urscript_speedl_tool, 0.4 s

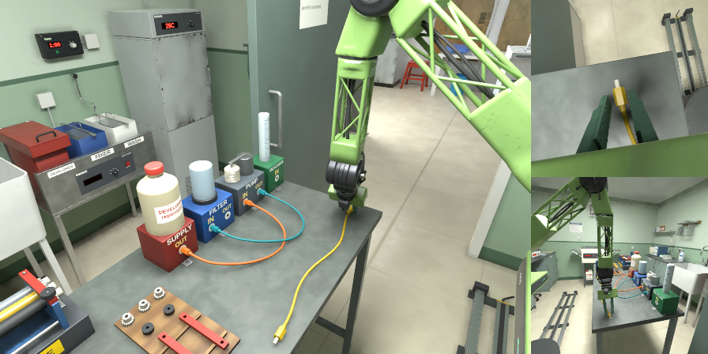R 277 651 928, 25 85 45, 87 0 -49, 29. Base. Camera 662, -1 49 87, 100 2 0

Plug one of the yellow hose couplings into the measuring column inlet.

speedl(in_tool([0.000, 0.001, 0.016, 0.00, 0.00, 0.00]), a=5)
rq_move(185)
set_base([0.000, 0.000, 0.000])
